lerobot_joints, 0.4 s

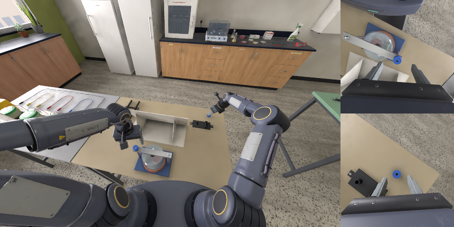R joints 24 59 17 56 -24 49 142, 675 -329 64, 29 18 -94, 51 -86 -1, 56. L joints 33 6 48 125 152 -59 -139, 323 195 211, 0 0 -100, -17 99 0, 80. Torso joints 591. Base. Head 1 48. Camera 52 1 743, 67 1 -74, 2 -100 0
{"right_j1.pos": 23.7, "right_j2.pos": 59.0, "right_j3.pos": 16.6, "right_j4.pos": 56.1, "right_j5.pos": -23.7, "right_j6.pos": 48.7, "right_j7.pos": 142.1, "right_grip.pos": 51, "left_j1.pos": 33.3, "left_j2.pos": 5.7, "left_j3.pos": 48.3, "left_j4.pos": 125.0, "left_j5.pos": 152.3, "left_j6.pos": -59.5, "left_j7.pos": -139.4, "left_grip.pos": 73, "t1.pos": 591.3, "forward.pos": 0.0, "left.pos": 0.0, "turn_left.pos": 0.0, "pan.pos": 0.9, "tilt.pos": 48.0}

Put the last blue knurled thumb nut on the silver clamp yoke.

{"right_j1.pos": 22.3, "right_j2.pos": 64.0, "right_j3.pos": 15.3, "right_j4.pos": 52.3, "right_j5.pos": -24.0, "right_j6.pos": 47.4, "right_j7.pos": 142.3, "right_grip.pos": 51, "left_j1.pos": 33.3, "left_j2.pos": 5.7, "left_j3.pos": 48.3, "left_j4.pos": 125.0, "left_j5.pos": 152.3, "left_j6.pos": -59.5, "left_j7.pos": -139.4, "left_grip.pos": 73, "t1.pos": 591.3, "forward.pos": 0.0, "left.pos": 0.0, "turn_left.pos": 0.0, "pan.pos": 0.9, "tilt.pos": 48.0}
